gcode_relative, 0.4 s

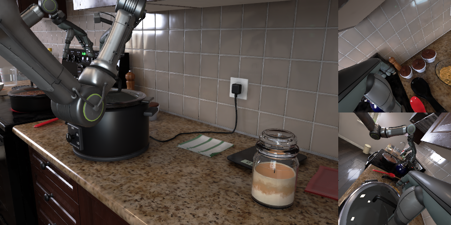R 572 41 283, -2 15 -99, 21 97 14, 83, tips 18 -13 147, 18 124 148, 7 52 89, -11 48 79, -25 47 71. L 688 496 307, 0 0 -100, -100 0 0, 114, tips 18 13 147, 25 -124 148, 5 -124 149, -15 -125 145, -33 -123 122. Camera 37 -846 403, 66 71 -26, 73 -68 0

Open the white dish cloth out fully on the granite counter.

T1 G91 G1 X2.2 Y-2.9 Z2.5 A0.0 B0.0 C-0.5 S81.2
T1 M100 (thumb) 0.0 4.3 0.6
T1 M100 (index) -0.3 -3.4 0.7
